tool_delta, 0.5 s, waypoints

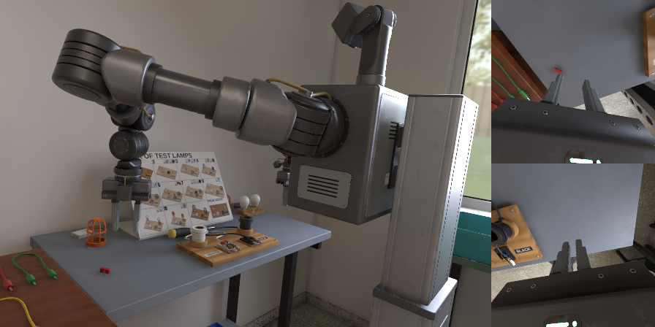R 185 287 1233, 0 100 0, 68 0 73, 12. L -280 289 820, 0 100 0, 99 0 14, 38. Base. Camera 403, 1 12 99, 100 -9 0

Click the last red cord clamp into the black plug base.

R500500500 L481463569501499527500 B500500500
